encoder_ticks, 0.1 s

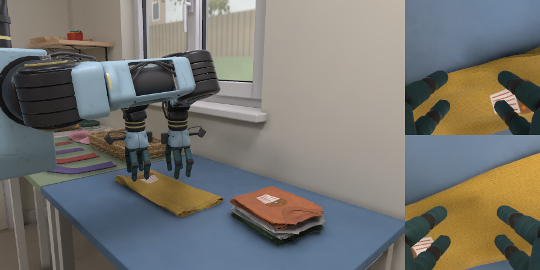R joints 97 12 -109 77 -80 71 -6, 517 -10 74, 5 4 -100, -36 -93 -5, 51, tips 18 -34 131, 19 33 131, -19 33 131, -19 -33 131. L joints 98 27 -107 110 -92 77 151, 413 61 74, 5 4 -100, 35 93 6, 51, tips 19 34 131, 19 -34 131, -19 -34 131, -19 33 131. Torso joints 639. Base. Camera -115 -761 392, 69 70 -21, 72 -70 1
3155,2182,803,2922,1136,2856,1976,51,18,-34,131,19,33,131,-19,33,131,-19,-33,131,3161,2357,829,3296,1006,2922,3768,51,19,34,131,19,-34,131,-19,-34,131,-19,33,131,639,0,0,2048

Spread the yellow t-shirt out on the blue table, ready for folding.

3120,2120,810,2812,1144,2873,1832,52,18,-34,131,19,34,131,-19,34,131,-19,-34,131,3145,2325,824,3257,1017,2904,3860,52,19,34,131,19,-34,131,-19,-34,131,-19,34,131,639,0,0,2048
